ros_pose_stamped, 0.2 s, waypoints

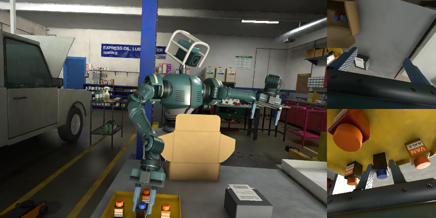R 670 -441 838, 39 -28 -88, 57 82 -1, 38. L 493 227 1088, 14 -31 -94, 42 88 -23, 110. Base. Camera 1301 -643 1243, -92 38 -12, 37 93 5
right_pose: {position: {x: 0.6703, y: -0.4413, z: 0.8380}, orientation: {x: 0.290, y: 0.925, z: -0.077, w: 0.235}}
right_gripper: {position: 0.0382}
left_pose: {position: {x: 0.4930, y: 0.2268, z: 1.0878}, orientation: {x: 0.203, y: 0.964, z: -0.140, w: 0.100}}
left_gripper: {position: 0.1100}
base: {forward: 0.0000, left: 0.0000, turn_left: 0.000}

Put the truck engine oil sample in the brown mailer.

right_pose: {position: {x: 0.6697, y: -0.4412, z: 0.8377}, orientation: {x: 0.290, y: 0.925, z: -0.077, w: 0.235}}
right_gripper: {position: 0.0235}
base: {forward: -0.0001, left: 0.0001, turn_left: 0.000}
